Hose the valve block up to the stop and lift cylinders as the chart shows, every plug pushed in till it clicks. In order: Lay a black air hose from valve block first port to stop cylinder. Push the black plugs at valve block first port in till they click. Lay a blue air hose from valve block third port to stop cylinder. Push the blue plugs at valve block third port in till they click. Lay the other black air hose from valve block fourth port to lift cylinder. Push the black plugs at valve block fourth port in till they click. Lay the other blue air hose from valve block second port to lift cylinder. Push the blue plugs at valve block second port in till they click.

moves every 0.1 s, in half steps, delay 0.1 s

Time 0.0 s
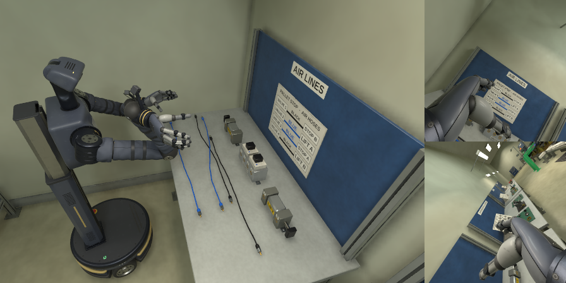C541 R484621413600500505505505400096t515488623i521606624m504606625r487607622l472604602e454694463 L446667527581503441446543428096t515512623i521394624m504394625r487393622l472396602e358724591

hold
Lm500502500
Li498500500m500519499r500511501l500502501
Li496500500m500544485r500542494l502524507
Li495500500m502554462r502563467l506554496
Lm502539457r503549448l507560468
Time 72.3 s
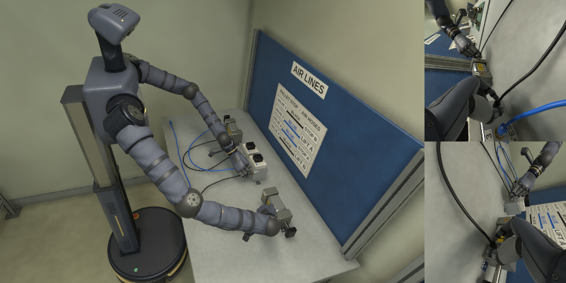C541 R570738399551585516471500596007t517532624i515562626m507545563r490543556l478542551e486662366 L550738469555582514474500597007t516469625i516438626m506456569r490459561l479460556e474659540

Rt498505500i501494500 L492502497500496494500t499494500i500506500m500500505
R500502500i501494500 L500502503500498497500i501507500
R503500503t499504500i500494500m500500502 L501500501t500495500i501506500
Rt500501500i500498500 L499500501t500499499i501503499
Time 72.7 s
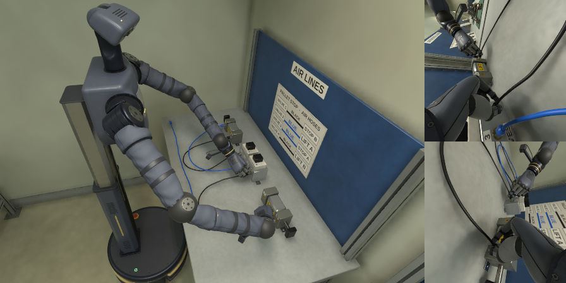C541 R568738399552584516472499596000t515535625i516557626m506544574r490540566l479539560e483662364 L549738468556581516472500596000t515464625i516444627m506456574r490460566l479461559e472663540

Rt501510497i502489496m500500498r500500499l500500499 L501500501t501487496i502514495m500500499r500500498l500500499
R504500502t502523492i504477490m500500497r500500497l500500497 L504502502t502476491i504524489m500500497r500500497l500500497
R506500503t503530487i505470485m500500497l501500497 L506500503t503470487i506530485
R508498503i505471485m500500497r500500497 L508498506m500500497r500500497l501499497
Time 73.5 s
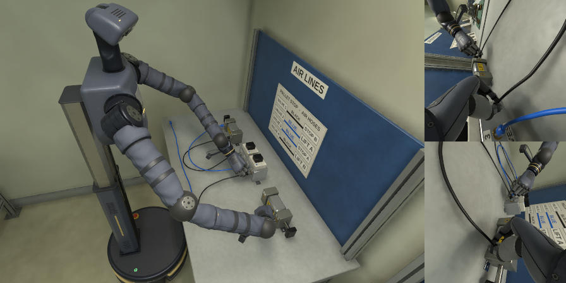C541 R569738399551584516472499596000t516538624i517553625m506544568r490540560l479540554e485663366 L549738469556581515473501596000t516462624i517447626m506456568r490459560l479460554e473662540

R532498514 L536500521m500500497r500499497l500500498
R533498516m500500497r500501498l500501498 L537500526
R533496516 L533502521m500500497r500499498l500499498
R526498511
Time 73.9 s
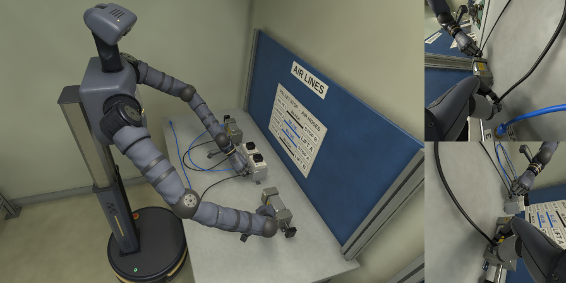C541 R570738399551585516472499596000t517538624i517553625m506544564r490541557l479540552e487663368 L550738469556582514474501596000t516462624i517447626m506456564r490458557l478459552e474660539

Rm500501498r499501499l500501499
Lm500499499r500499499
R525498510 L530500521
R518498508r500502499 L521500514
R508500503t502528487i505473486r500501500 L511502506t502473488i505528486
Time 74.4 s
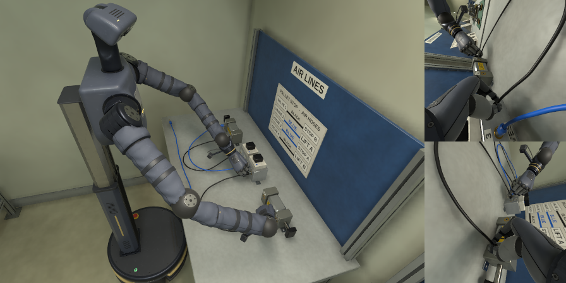C541 R570738400551584516472500596000t517538624i517553625m506545563r490542556l478541551e486663367 L550737469556582515473501596000t516462624i517447626m506455563r490457556l478459551e474661539

R504500502t501519492i503482492m500500502r500500501l500500501e492492485 L506502503t501481492i503519491m500500502r500501502l500500501
R501500501t499503498i500500498m500499504r500499503l500499503 L503502503t500498498i500501498m500501507r500501504l501502506
R501498501t499491500i499512500m500499509r500498508l500499505 L500500503t499509500i498489500m500500507r500502508l501502505
R499498499t499490500i499514500m500499505r500499505l500499504 L497500500t499511501i498487500m500501505l501501506
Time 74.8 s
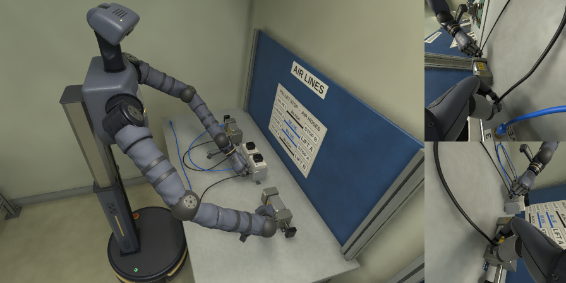C541 R570738400552584516472500596000t516537624i516554625m506544566r490542558l478541553e485662365 L550738469556581516472501596000t516462624i517445625m506456567r490458559l479460554e472662540

R493496498t498489501i498514501 L494496497t499512501i498488500m500500502r500501505
R489492497500502500500t499495500i499505500m500500502r500500502l500500502 L489492497t499505500i499495500m500500502l500500502
R485478495500506500500t500499500 L480478502500494500500t500501500m500500502l500500501
R480466496500512500500t500501500i500498500m500500502r500500502 L470466509500486500500i500501500m500500502
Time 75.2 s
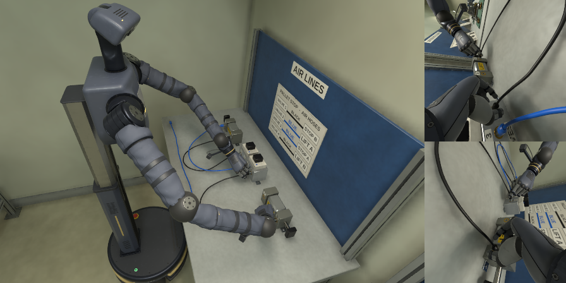C541 R568737399552584515473499596014t515526624i515568625m506543571r490541564l478540557e482660361 L548736469556581516472500596014t515473624i515432625m506456571r490460566l479461559e471663542

R470460500500518500500m500500502r500500502l501500501 L451460529500476500500m500500502
R462460505500522500500m500500502 L435460551500468500500m500500502
R460466509500524500500 L426468567500466500500i500501500
R464474511500524500500l500499501 L426476573500466500500
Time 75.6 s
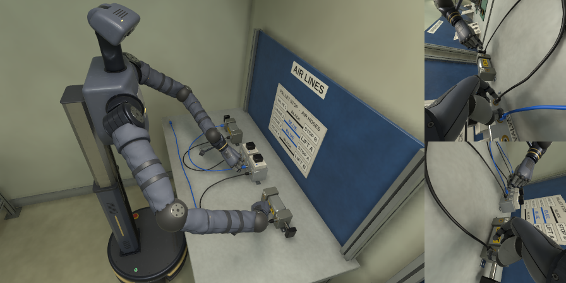C541 R562729399554584507487500599013t515527624i515566625m506543573r490541566l479540558e473653349 L537728476552581526454501589013t515473625i515433625m506456573r490460566l479461559e461669554

R468484510500522500500 L429486573500466500500
R471488507500520500500 L430490572500468500500
R471492507500520500500 L430494575500468500500
R470494509500520500500 L430496575501470501500e441506545
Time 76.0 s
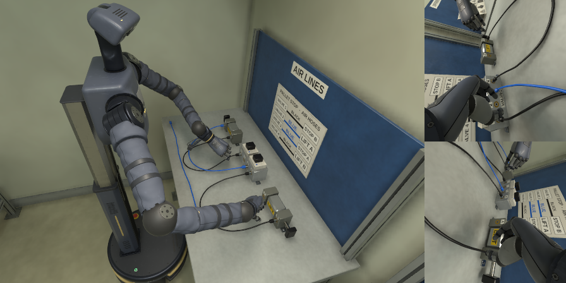C541 R555725400554584498504500600013t515527624i515566625m506543574r490541566l478539559e469645343 L521725493545581537435502576013t515473625i515433625m506456574r490460566l479461559e447674566

R471496510500520500500 L433496572501472501500e446500541
R476496509500518500500 L440498568501474501500e447500537
R478498509503516500500 L443502565501474501500e447500534
R478498509503516500500 L445502564500474500500e449496533
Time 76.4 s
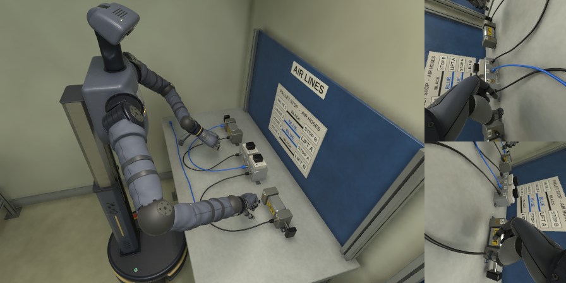C541 R549724402554584490517500598013t515527624i515566625m506543574r490541566l478539559e468641341 L507724509536582545420501561013t515473625i515433625m506456574r490460566l479461559e435674574

R476500509501516501500 L443500565500474500500
R476500509500518500500 L439500572501474501500
R474500510500520500500 L433502578501472501500
R474502510499520499500 L431504579500470500500
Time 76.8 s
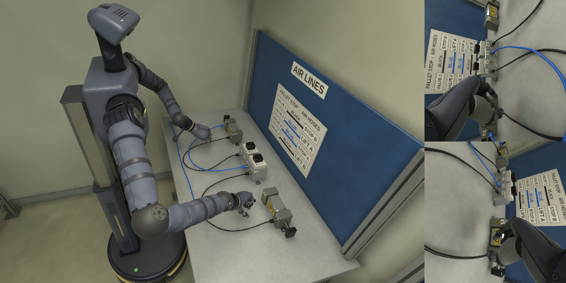C541 R544724404552584485530499596013t515527624i515566625m506543574r490541566l478539559e462646340 L494724524526582551410501544013t515473625i515433625m506456574r490460566l479461559e422671582

R474502510499520499500 L434504579500470500500e442470537
R471502510500522500500 L434504579501472501500
R468504510500522500500 L434504579501472501500
R465506513500522500500 L434504579500472500500
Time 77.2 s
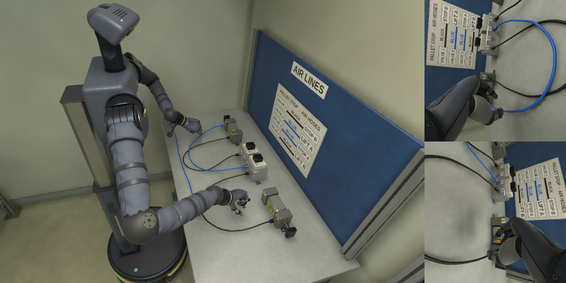C541 R538725406549584477544499590013t515527624i515566625m506543574r490541566l478539559e455653340 L479725541514582555403501524013t515473625i515433625m506456574r490460566l479461559e409664590

R461504514500522500500 L434504579500472500500
R458506514499524501500 L433506580500472500500
R455508514497526500500 L433508580500472503500
R450508516499528499500 L434508579501472501500
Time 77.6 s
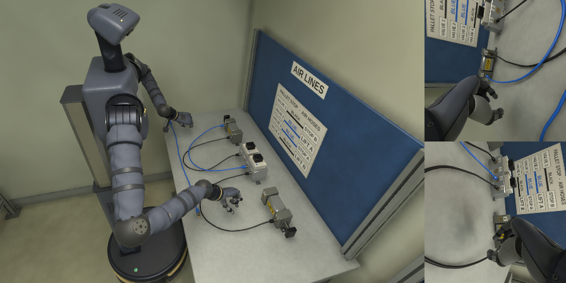C541 R529726408544584468559500581013t515527624i515566625m506543574r490541566l478539559e448662343 L464726558503582556400501503013t515473625i515433625m506456574r490460566l479461559e397652596

R444510519500530500500e456548526 L434510576500474500500
R437512520500532500500e452552533 L433512578500474500500
R430514521500534500500 L436514578500476500500
R423516522499536501500 L439516572499478501500
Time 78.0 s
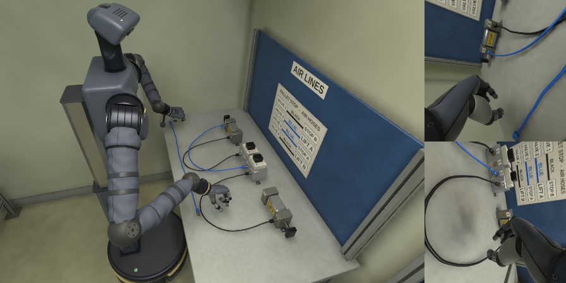C541 R516728411536584459576499565013t515527624i515566625m506543574r490541566l478539559e436673350 L450728575492583556401501483013t515473625i515433625m506456574r490460566l479461559e390640599

R418518523499536501500 L445518564500480503500
R414520524500536500500 L452520554501484501500
R418520520499534499500 L463518542500490500500
R438514516497524500500 L476514527500494500500
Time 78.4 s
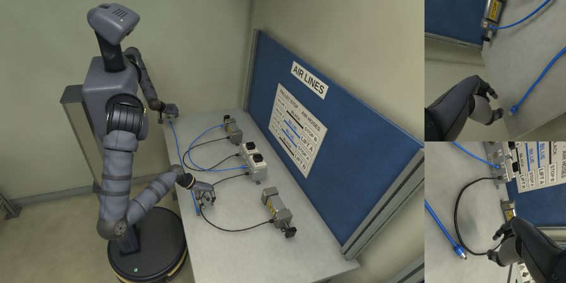C541 R498732416523584452591499542013t515527624i515566625m506543574r490541566l478539559e420683363 L438732588484583554404500471013t515473625i515433625m506456574r490460566l479461559e388633600

R463510510499514501500 L488508514
R486506505 L496504504
R497502500500502500500
hold
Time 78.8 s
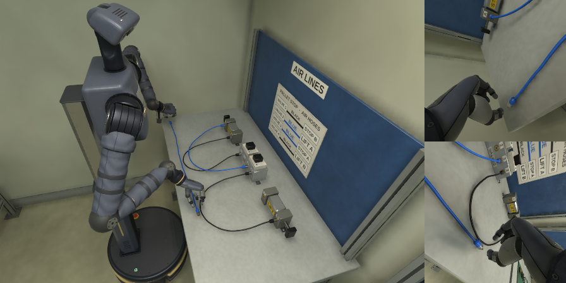C541 R491734418519584449594500534013t515527624i515566625m506543574r490541566l478539559e416685366 L435734591483583554405500469013t515473625i515433625m506456574r490460566l479461559e387633600

R500500500
R499506501 L500506500
R494526500499502501500 L503524500500498500500
R490544498e498502504 L504542499
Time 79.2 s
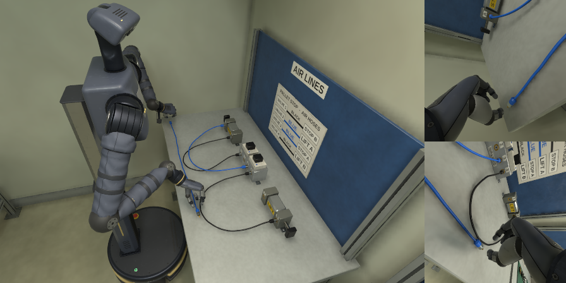C541 R491735418518584449594500533012t515527624i515566625m506543574r490541566l478539559e415685367 L436735591483583554405500469013t515473625i515433625m506456574r490460566l479461559e388635600

R489550497 L501550499
R489546497 L500546500e513534494
R489532497 L500532500
R489518497 L501516499
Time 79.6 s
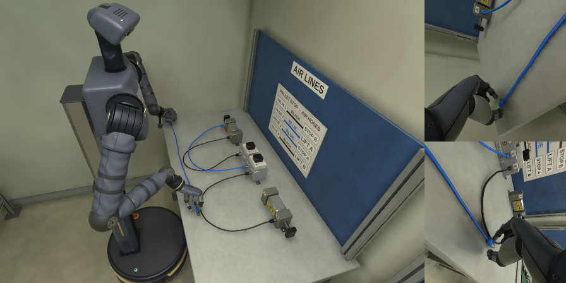C541 R488745417518584448595500532013t515527624i515566625m506543574r490541566l478539559e414685368 L436745591482583554405500468013t515473625i515433625m506456574r490460566l479461559e390642598

L499506499
hold
Rt501502500i500499500 Lt501498500i500502500
Rt500505500i500495500 Lt500495500i500505500
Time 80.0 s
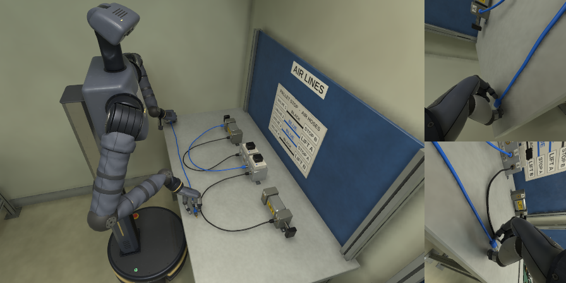C541 R487746417518584448595500532012t515528624i515566625m506543574r490541566l478539559e414685367 L436746591482583554405500468013t515473624i515433625m506456574r490460566l479461559e390643598

Li500505500
Rt500505500i500495500 Lt501495500i501506500
Rt501505500i501495500 Lt501495500i501506500
Ri501494500 Lt500495500
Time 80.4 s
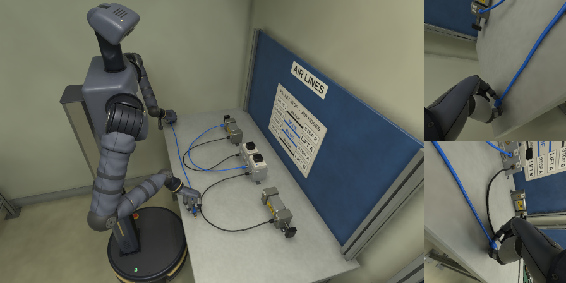C541 R487746417518584448595500533005t515533625i515562626m506543574r490541566l478539559e414685367 L436746591482583554405500468006t515468625i515438626m506456574r490460566l479461559e390643598

Rt501505498i501494498 Lt501494498i501507497
Rt501512496i502487495m500500497r500500497l501500498 Lt501487495i502514494m500500497r500500497l500500498
Rt502518493i503482492 Lt502482493i503519492
Rt501513496i502488496m500500497r500500497l501501497 Lt501487496i502513496m500500497r500500497l501500497
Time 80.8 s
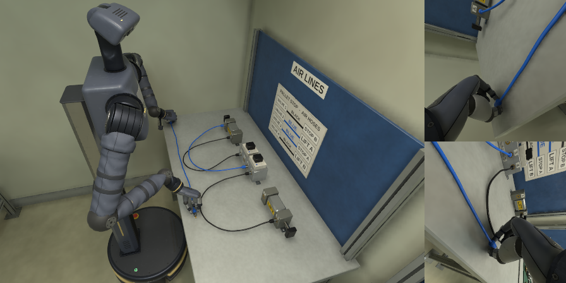C541 R487746417518584448595500532003t515534624i516560625m506543572r490541564l479539558e414685367 L436746591482583554405500468003t515467624i516440625m506456572r490460564l479461558e390643598

Rt501509497i501493498m500500497r500500497 Lt501492498i501508498m500500497r500500497
Rm500500497l501500498 Lm500500497r500500497l501499498
Rm500500497r500500497l500500498 Lt501491497m500500497r500500497l500500498
Rm500500497l500500498 Lm500500497r500500497l500500498
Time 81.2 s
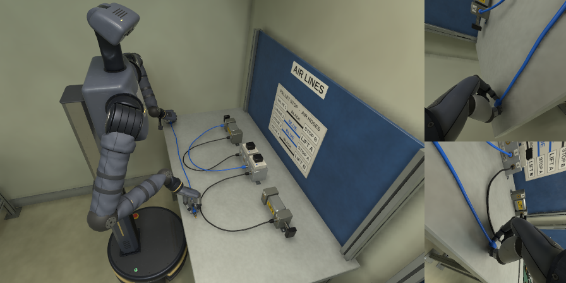C541 R487746417518584448595500532003t515534624i516560625m507544569r490540561l479540555e414685367 L436746591482583554405500468004t515467624i516440625m507456569r490460561l479460555e390643598

R506492500500496500500m500500497r500501497l500500498 L506492500500502500500
R513480502500492500500 L514482498500508500500m500500497r500499498l500499498
R525468507500488500500m500500497r500501497l500501498 L530468497500514500500
R539460510501482501500 L544458498500520500500m500500497r499499498l500499498
